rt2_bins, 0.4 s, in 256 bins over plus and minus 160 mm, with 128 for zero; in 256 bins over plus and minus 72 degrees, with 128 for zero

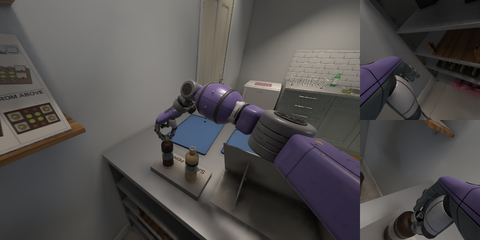R 595 2 1098, 1 -1 -100, 17 99 -1, 19, tips 15 30 124, 24 63 125, 6 64 125, -10 41 62. L 304 200 654, 0 -1 -100, -96 -30 0, 96, tips 15 12 123, 21 -106 124, 4 -106 125, -13 -107 122. Base. Head -6 29. Camera 130 -9 1430, 87 -9 -48, -10 -100 0

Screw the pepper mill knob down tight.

0 128 128 128 128 128 61 246 129 132 127 128 126 127 127 126 127 128 129 126 128 128 128 128 128 128 0 128 128 128 128 128 128 128 128 128 128 128 128 128 128 128 128 128
